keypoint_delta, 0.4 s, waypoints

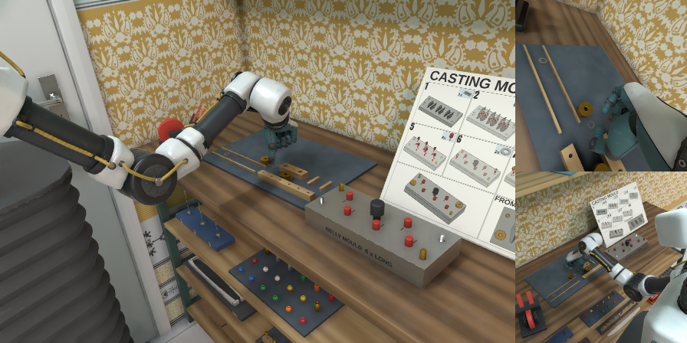R -5 482 950, -7 100 2, 21 -1 98, 12, tips 18 28 106, 18 66 107, 6 43 74, -10 40 66, -21 39 60. Base. Camera 522, -5 48 87, 99 10 0

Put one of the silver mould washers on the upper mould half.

R499539501500500495502500504t500500500i500500500m500500500r500500500l500500500 B500500500
